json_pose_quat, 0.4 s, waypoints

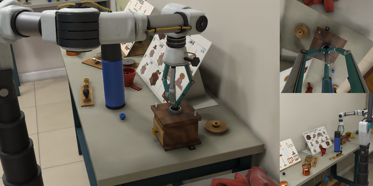R 503 -451 139, -1 -1 -100, -96 26 1, 2, tips 0 -6 199, 7 4 200, -7 5 199. Base. Camera -61 -1370 733, 38 80 -46, 89 -45 -4
{"arm": {"position": [0.503, -0.451, 0.139], "rotation": [0.007, 0.607, -0.795, -0.001], "gripper": 0.002, "thumb": [0.000, -0.006, 0.199], "index": [0.007, 0.004, 0.200], "middle": [-0.007, 0.005, 0.199]}, "base": [0.000, 0.000, 0.000]}

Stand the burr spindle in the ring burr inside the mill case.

{"arm": {"position": [0.503, -0.451, 0.136], "rotation": [0.006, 0.607, -0.795, 0.000], "gripper": 0.009, "thumb": [0.000, 0.003, 0.196], "index": [-0.015, -0.005, 0.190], "middle": [0.012, -0.003, 0.191]}}
